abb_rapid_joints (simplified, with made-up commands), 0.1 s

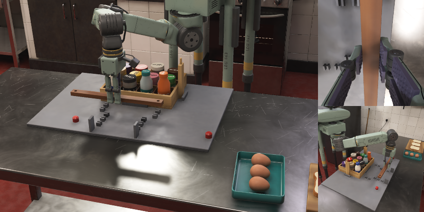R joints 36 111 -81 77 -72 103 -60, 790 56 1012, 1 0 -100, 97 25 1, 23. Torso joints 613. Base. Camera 1924 971 1738, -74 -49 -47, -54 84 -3
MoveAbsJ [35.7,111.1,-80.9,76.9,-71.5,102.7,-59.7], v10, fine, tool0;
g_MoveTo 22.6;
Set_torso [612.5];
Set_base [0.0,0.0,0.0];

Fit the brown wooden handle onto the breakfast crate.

MoveAbsJ [42.6,112.7,-76.6,86.5,-67.7,103.7,-55.3], v400, fine, tool0;
g_MoveTo 11.3;
Set_base [-0.1,0.0,0.0];
